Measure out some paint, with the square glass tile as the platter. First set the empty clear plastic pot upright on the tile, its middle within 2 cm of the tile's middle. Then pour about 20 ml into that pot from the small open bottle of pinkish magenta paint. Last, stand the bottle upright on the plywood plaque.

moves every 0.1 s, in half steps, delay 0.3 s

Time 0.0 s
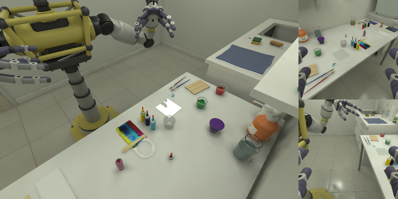C544 R374581395573531561565498424202t529383735i529616735m471616735r471384735e231641347 L510583493504540408400499495202t529617735i529383734m471383734r471617734e495651629

hold
Le504506491
Le509514478
Le515520467
Le517520463
Le515518464
Le514516463
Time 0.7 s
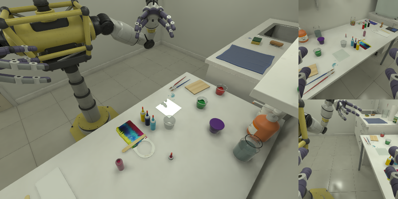C544 R374581395573531561565498424202t529383735i529616735m471616735r471384735e231641347 L509583493504540408400499495202t529617735i529383734m471383734r471617734e496652627

Le516516462
Le518514461
Le518514461
Le517512459
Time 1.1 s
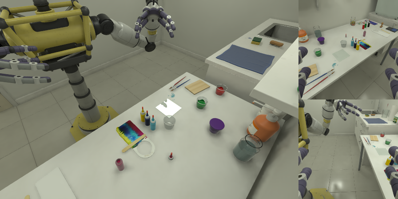C544 R374581395573531561565498424202t529383735i529616735m471616735r471384735e231641347 L509583493504540408400499495202t529617735i529383734m471383734r471617734e500658616

Le516512457
Le516512457
Le516508462
hold
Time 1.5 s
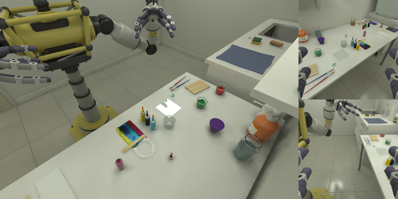C544 R374581395573531561565498424202t529383735i529616735m471616735r471384735e231641347 L510583493504540408400499495202t529617735i529383734m471383734r471617734e502661610

hold
hold
hold
L505506485500504500500t500494500i500506500m500506500r500494500
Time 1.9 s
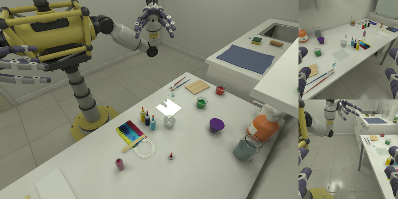C544 R374581395573531561565498424202t529383735i529616735m471616735r471384735e231641347 L510583493504540408400499495202t529617735i529383734m471383734r471617734e505663602

L510514468502508499500t500488500i500512500m500512500r500488500
L518522446503512501500t500489500i500512500m500512500r500488500
L522528430503514501500t500491500i500511500m500511500r500489500
L527534415502518499500t500494500i500511500m500511500r500489500
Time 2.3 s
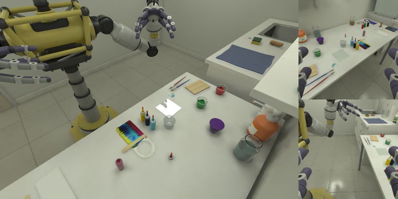C544 R374581395573531561564498424202t529383735i529616735m471616735r471384735e231641347 L510584489501541409400499498195t529610735i529390735m471390735r471610735e505663602

L530538408502518499500t500495500i500511500m500511500r500489500
L532540404502518499500t500494500i500511500m500511500r500489500
L531540403502518499500t500493500i500511500m500511500r500489500
L530538405502518499500t500492500i500511500m500511500r500489500
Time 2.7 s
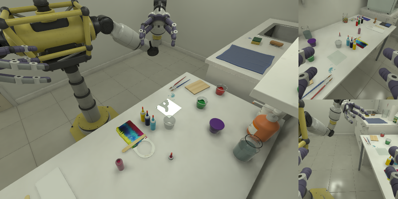C544 R374581395573531561565498424202t529383735i529616735m471616735r471384735e232641347 L515591474490543410401499510172t529600735i529403735m471403735r471597735e508660601

L530538405501518497500t500492500i500511500m500511500r500489500
L531538403501518497500t500491500i500511500m500511500r500488500
L529536404501516497500t500491500i500512500m500512500r500488500
L528536409501514497500t500491500i500512500m500512500r500488500e530470450
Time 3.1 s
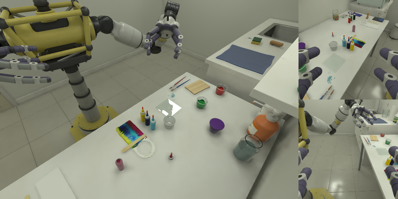C544 R374581395573531561565498424202t529383735i529616735m471616735r471384735e232641347 L521600453475547415404498527149t529591735i529417735m471417735r471584735e515653596

L525534416501514497500t500491500i500512500m500512500r500488500e525480442
L524532419501512497500t500490500i500512500m500512500r500488500
L526532417501512497500t500490500i500505500m500505500r500495500
L527534415501514497500t500490500i500505500m500505500r500495500
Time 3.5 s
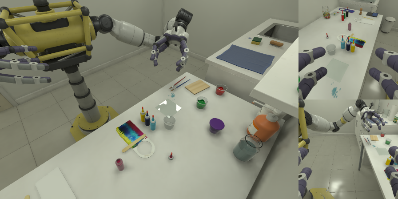C544 R374581395573531561565498424202t529383735i529616735m471616735r471384735e232640347 L527609431461549422410498543120t529578735i529433735m471433735r471567735e525642581

L528536409501516497500t500489500i500504500m500504500r500497500
L530538401501516494500t500500499i500501500m500501500r500499500
L529540399503516493500t500498499i500507499m500507499r500493499
L524540400504516495500t500495500i500501500m500501500r500499500
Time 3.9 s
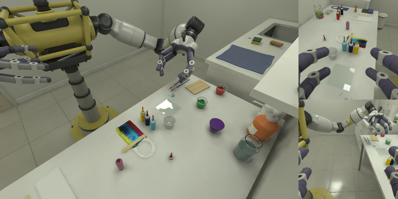C544 R374581395573531561565498424202t529383735i529616735m471616735r471384735e232640347 L531615416453550428416498554102t529567735i529439735m471439735r471560735e528642566

L518546401504514495500t500495500
L509550409501510494500t500495500
L495550428501506494500r500501500
L488546446501500494500
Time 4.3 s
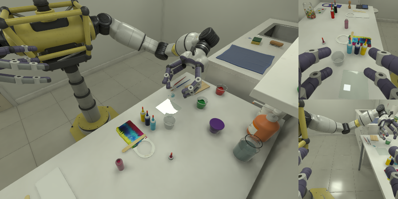C544 R374581395573531561565498424202t529383735i529616735m471616735r471384735e232640347 L537626393441552438427498568092t529560734i529443735m471443735r471557735e528637531

L485536465
L487524480500496496500
L493512493
hold
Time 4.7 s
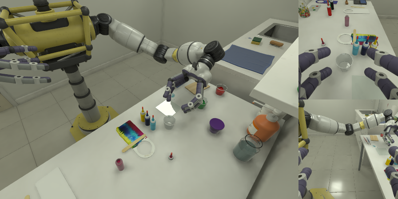C544 R374581395573531561565498424202t529383735i529616735m471616735r471384735e231640347 L535635381439554442430499572090t529558734i529442735m471442735r471558735e526636520

hold
hold
L495510492t500495500i500505500m500505500r500495500
L490518480
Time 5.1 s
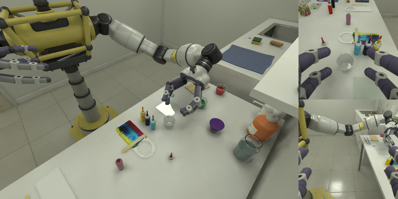C544 R374581395573531561564498424202t529383735i529616735m471616735r471384735e231641347 L534637379441555441429500571090t529558734i529442735m471442735r471558735e525638520

L485530472t500495500i500505500m500505500r500495500
L481534467t500499500r500498500
L478536469t500496500i500506499m500506499r500494499
L480534472t500499500i500502499m500502499r500498499
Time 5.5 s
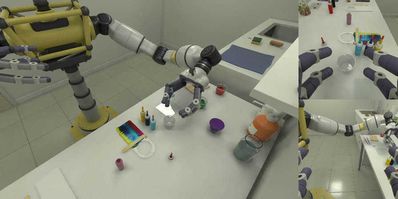C544 R374581395573531561564498424202t529383735i529616735m471616735r471384735e231641347 L533640377441555441429500571082t529554734i529446735m471446735r471554735e525639519

L483532477t500496500i500506499m500506499r500494499
L483528480t500500501i500498500m500498500r500501500
L485524484t500500501i500498501m500498501r500502501
L488518489t500501500
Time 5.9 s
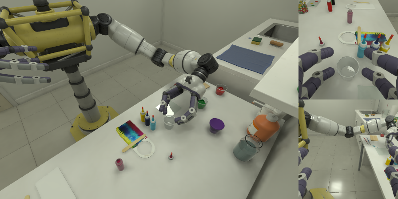C544 R374581395573531561565498424202t529383735i529616735m471616735r471384735e231641347 L528648370440555441430500571075t529551734i529450734m471450734r471550734e522642515

L494510494
L499504498
hold
L500500500
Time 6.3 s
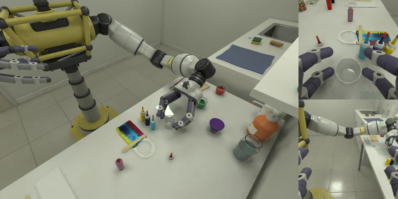C544 R374581395573531561564498424202t529383735i529616735m471616735r471384735e231641347 L525652367441555441429500571076t529551735i529449735m471449735r471551735e520644514

Lt500494500i500506500m500506500r500494500
Lt500488500i500512500m500512500r500488500
Lt500499500i500502500m500502500r500498500
Lt500497499i500505499m500505499r500495499
Lt500499500
Lt500494499i500506499m500507499r500494499
